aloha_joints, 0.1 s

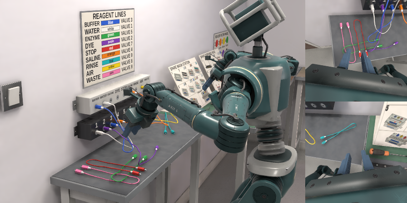R joints 103 108 -94 130 90 -64 3, 368 -396 1039, 54 19 -82, 34 -94 0, 30. L joints 115 110 -104 130 90 -67 1, 368 397 1041, 55 -21 -81, -34 -94 1, 30. Torso joints 407. Base. Camera -285 1544 1516, 43 -86 -26, -90 -45 1
[2.012, 1.914, -1.812, 2.263, 1.571, -1.170, 0.021, 0.27, 1.801, 1.888, -1.648, 2.274, 1.574, -1.118, 0.053, 0.27, 0.407, 0.000, 0.000, 0.000]

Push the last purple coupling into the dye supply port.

[2.012, 1.913, -1.811, 2.265, 1.570, -1.171, 0.025, 0.27, 1.801, 1.889, -1.649, 2.272, 1.576, -1.117, 0.050, 0.27, 0.407, 0.000, 0.027, 0.000]
